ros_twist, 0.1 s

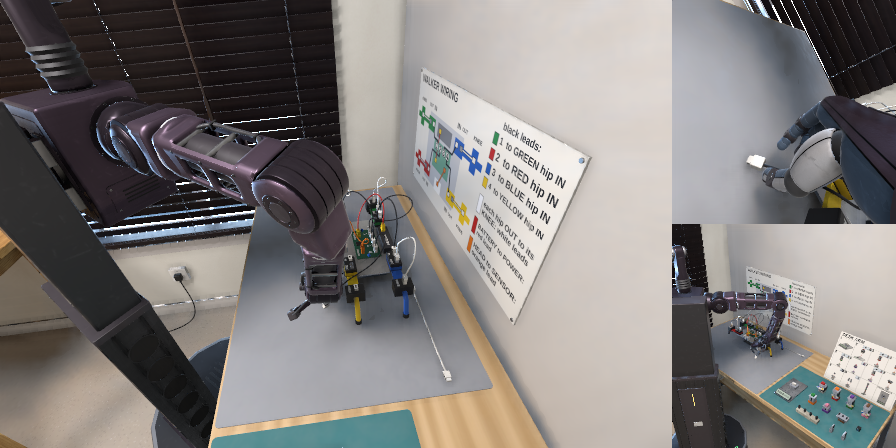R 215 -351 51, 23 -5 -97, 53 84 8, 13, tips 13 22 104, 13 57 105, 6 37 62, -8 34 55, -18 32 50. Base. Camera -155 -695 646, 64 49 -60, 56 -83 -8

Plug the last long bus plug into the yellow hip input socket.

twist: {linear: {x: 0.000, y: 0.000, z: 0.000}, angular: {x: 0.00, y: 0.00, z: 0.00}}
gripper: {position: 0.012}
thumb: {thumb_x: 0.000, thumb_y: 0.000, thumb_z: 0.000}
index: {index_x: 0.000, index_y: 0.000, index_z: 0.000}
middle: {middle_x: 0.000, middle_y: 0.000, middle_z: 0.000}
ring: {ring_x: 0.000, ring_y: 0.000, ring_z: 0.000}
little: {little_x: 0.000, little_y: 0.000, little_z: 0.000}
cmd_vel: {linear: {x: 0.000, y: 0.000}, angular: {z: 0.00}}
